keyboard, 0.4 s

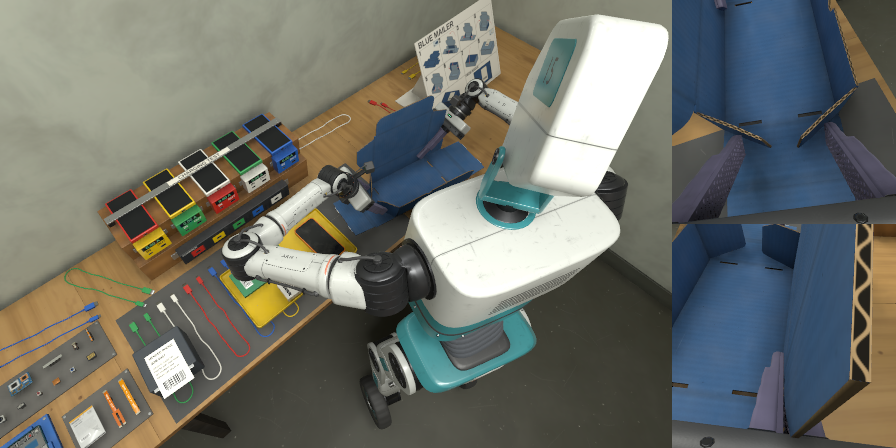R 273 1013 896, -62 67 -40, -51 3 86, 3. L 108 1004 704, 48 81 33, 51 5 -86, 86. Base. Camera 1049, -1 85 52, 100 1 0

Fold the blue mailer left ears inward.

R> x3 L> d46 f8 w27 k1 j2 z26
